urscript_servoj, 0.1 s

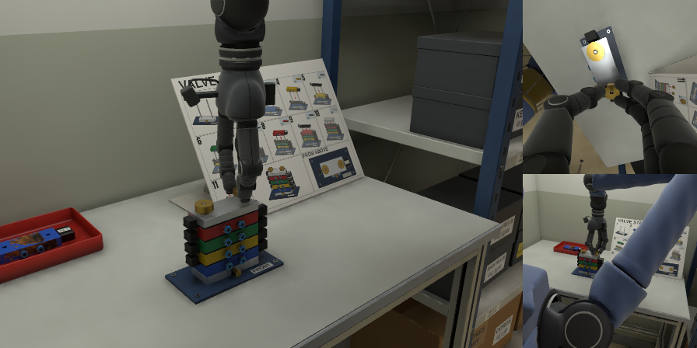R joints 149 33 -126 118 -68 41 -159, 628 -175 145, 1 0 -100, 83 -56 0, 14, tips 0 -19 176, 15 17 178, -15 18 178. Torso joints 412. Base. Camera 152 331 427, 61 -71 -36, -76 -65 0
servoj([2.5924, 0.5739, -2.2027, 2.0509, -1.1928, 0.7192, -2.7718])
rq_move(232)
set_thumb([0.000, -0.019, 0.176])
set_index([0.015, 0.017, 0.178])
set_middle([-0.015, 0.018, 0.178])
set_torso([0.412])
set_base([0.000, 0.000, 0.0000])

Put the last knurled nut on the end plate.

servoj([2.5878, 0.5765, -2.2031, 2.0540, -1.1910, 0.7140, -2.7657])
rq_move(254)
set_thumb([0.000, 0.001, 0.168])
set_index([0.015, 0.001, 0.172])
set_middle([-0.015, 0.002, 0.172])
set_base([0.000, 0.000, 0.0003])
